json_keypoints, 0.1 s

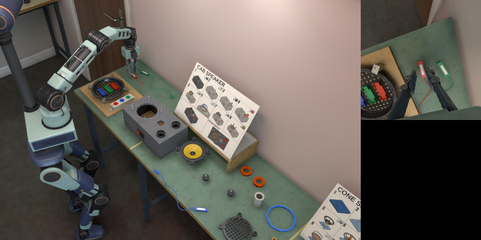R 529 412 49, -1 0 -100, 97 25 -1, 30. Base. Camera 124 -1408 1532, 26 64 -72, 93 -37 1
{"arm": {"points": [529.5, 411.8, 168.7, 504.6, 405.5, 48.9, 552.7, 418.0, 48.5]}, "base": [0.0, 0.0, 0.000]}

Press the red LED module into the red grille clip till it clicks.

{"arm": {"points": [532.9, 411.3, 153.7, 508.2, 405.3, 33.8, 556.3, 417.7, 33.6]}}
